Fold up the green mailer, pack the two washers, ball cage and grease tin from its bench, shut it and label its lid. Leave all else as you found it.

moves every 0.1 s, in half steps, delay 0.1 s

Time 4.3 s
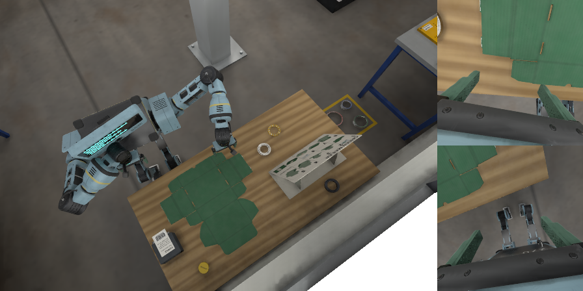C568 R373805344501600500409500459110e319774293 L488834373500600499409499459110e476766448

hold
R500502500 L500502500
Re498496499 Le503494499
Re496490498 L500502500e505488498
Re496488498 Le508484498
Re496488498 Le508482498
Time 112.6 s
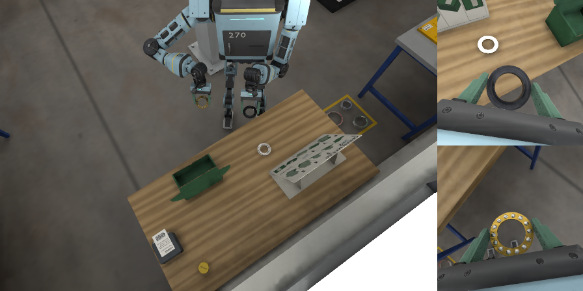C568 R454824444496593463400499509078e392774507 L523817423494579438400500510079e573820500

B516462521
B516462522
B516462522
B517461522
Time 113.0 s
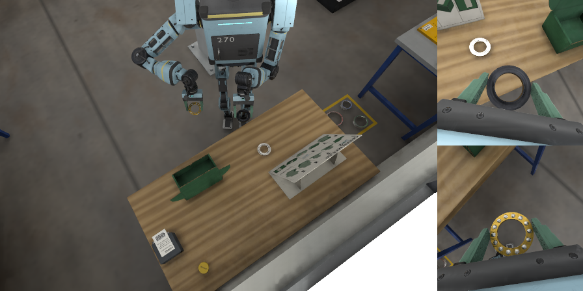C568 R443824433499593463400500502078e377774493 L513817417498579438400500503079e558820497

B517461522
B517461522
B517460522
B517460522
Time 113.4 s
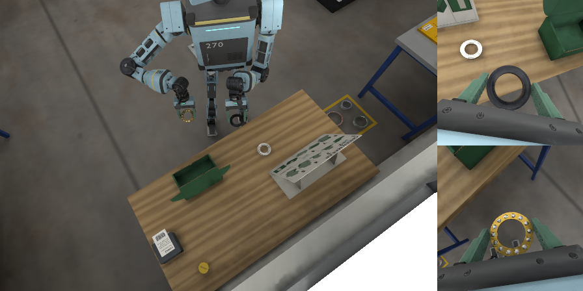C568 R432824421501593463400500496078e363774476 L504817409502579438400500496079e543820493

B517460523
B517460523
B517460522
B517460522
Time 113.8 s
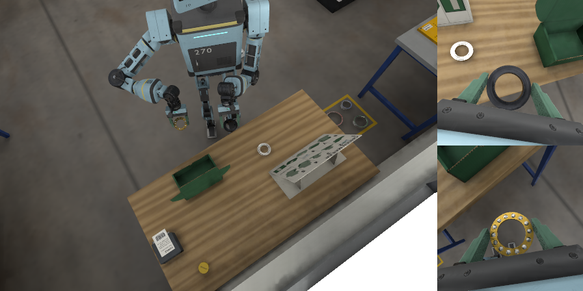C568 R423824409504593463401500489078e350774458 L495817402507579439401500489079e528820488

B517460523
B517460523
B516461522
B516461521
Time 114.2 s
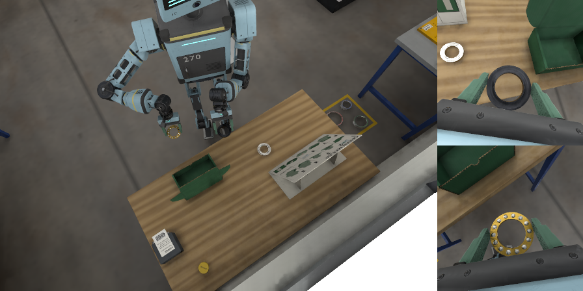C568 R413824394507593463402500481078e335774435 L485817392511579439402500482079e510820480

B517462521
B517462522
B516462522
B515463521
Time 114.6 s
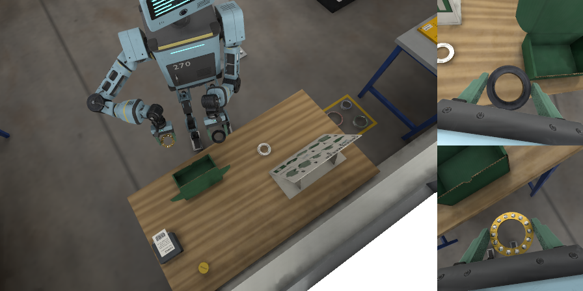C568 R407824382509593464403499475078e327774421 L479817385515579440403500476079e500820475

B515464520
B515464520
B515465520
B515466519
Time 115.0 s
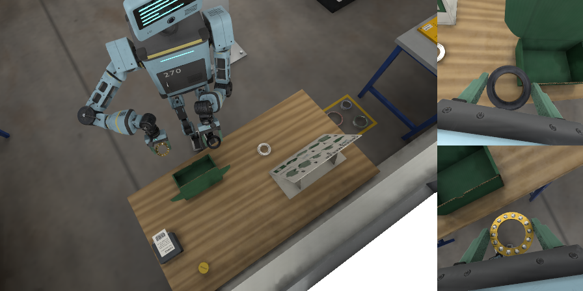C568 R400824369511593464405499469078e319774403 L472817377519579441405500470079e488820468

B514467519
B513468518
B513468517
B513469517
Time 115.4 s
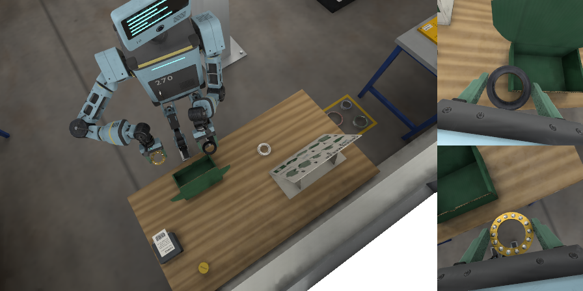C568 R395824357513593465407500464078e312774386 L467817369522579442407500464079e477820460

B513471517
B512472516
B511473515
B511474514
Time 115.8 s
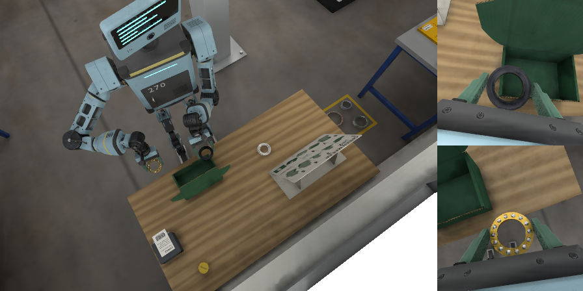C568 R391824345515593466409500458078e306774367 L462817360525579444409500459079e465820451

B510475514
B509477513
B509478512
B509480512
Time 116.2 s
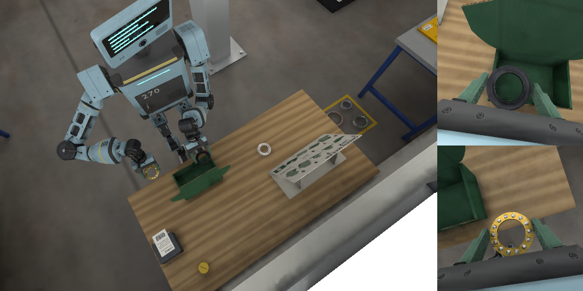C568 R388824337516593466411500455078e303774357 L458817355527579445410500456079e460820447

B508481511
B507482510
B507484509
B506485508
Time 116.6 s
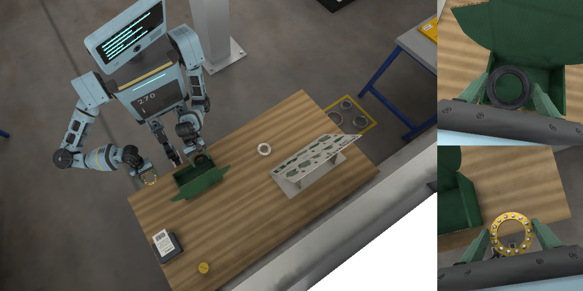C568 R387824329517593467412500452078e300774347 L456817350529579446412500453079e454820442

B505487507
B505488507
B505490506
B504491505
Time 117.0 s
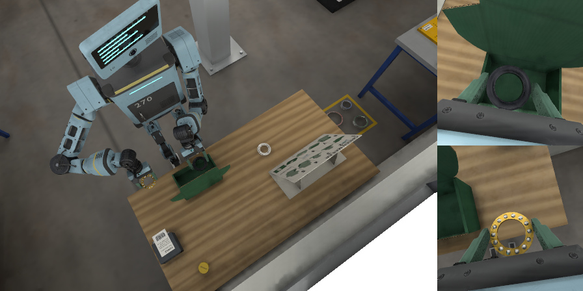C568 R386824325518593467413500450078e299774340 L455817346530579446413500451079e450820438

B503493504
B502495503
B501496502
hold
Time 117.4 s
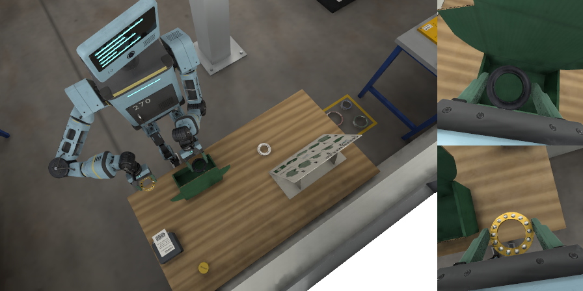C568 R385824322519593467414500449078e298774335 L454817345531579447413500450079e448820436

hold
hold
R499502502 L499538497
R495504502 L497572496
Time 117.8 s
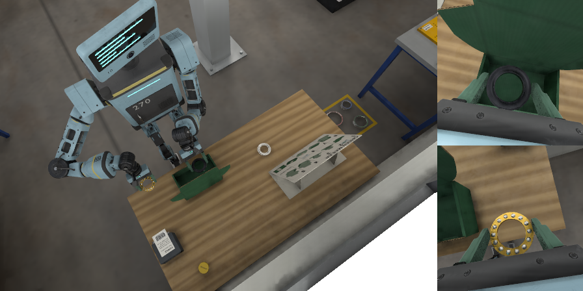C568 R385824322519593467414500449078e298774335 L454817344531578446413500450079e448820436

L498554499
L500516500
hold
hold
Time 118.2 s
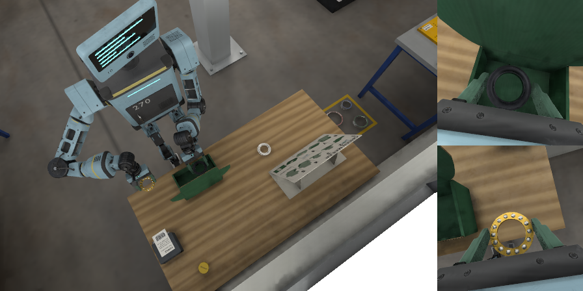C568 R384824322519593467414500449078e297774335 L453827344531579446413500450079e447822440

L504532493
L510562485
L514574482
L513572480
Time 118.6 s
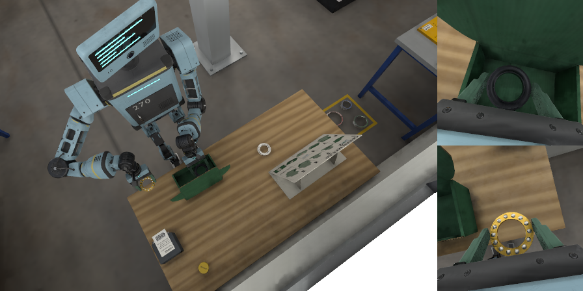C568 R384824322519593467414500449078e297774335 L455836341531579447413500450079e447823442

L512574482
L511572483
L508558489
L505538491
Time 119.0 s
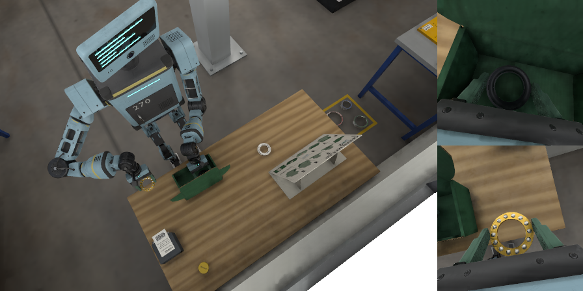C568 R384824322519593467414500449078e297774335 L458852337531579447413500450079e448823443

L502520496
hold
hold
hold
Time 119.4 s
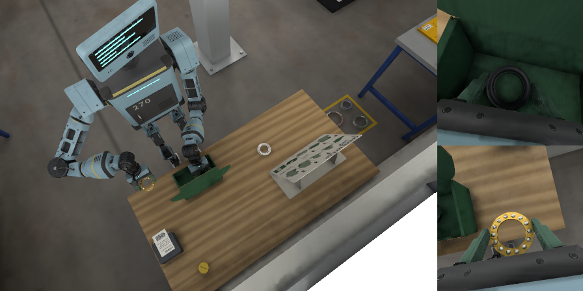C568 R384824322519593467414500449078e297774335 L458855336530578446413499450079e448823443

R500500500 L500500500500500500500
hold
hold
hold
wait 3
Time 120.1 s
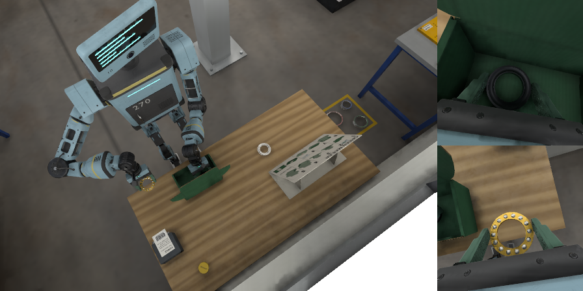C568 R384824322519593467414500449078e297774335 L458855336530578446413499450079e448823443

hold
L500500500500500500514
L500500500500500500513
hold
L498478504503500499500
